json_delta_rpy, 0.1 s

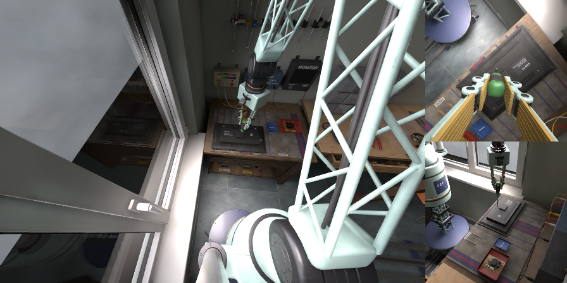R 599 82 247, 0 0 -100, 77 64 0, 30. Camera 49 217 882, 54 5 -84, 9 -100 0

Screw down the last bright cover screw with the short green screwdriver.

{"arm": {"position": {"x": 0.2, "y": -0.4, "z": -0.1}, "rotation": {"roll": 0.0, "pitch": 0.0, "yaw": 9.0}, "grip": 0.00}}
